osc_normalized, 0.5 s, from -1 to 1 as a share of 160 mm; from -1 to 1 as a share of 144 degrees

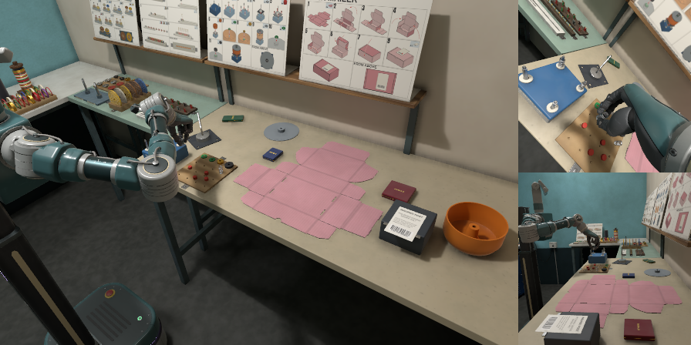R 516 -185 136, 0 0 -100, 96 29 0, 5, tips 15 37 124, 24 57 125, 6 58 125, -10 42 56, -22 41 51. Base. Camera -198 -1174 834, 60 53 -60, 60 -79 -9

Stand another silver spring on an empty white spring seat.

[-0.208, 0.461, 0.040, -0.001, -0.001, -0.193, 1.00, 0.000, 0.000, 0.000, 0.000, 0.000, 0.000, 0.000, 0.000, 0.000, 0.000, 0.000, 0.000, 0.000, 0.000, 0.000, 0.000, 0.000, 0.000]
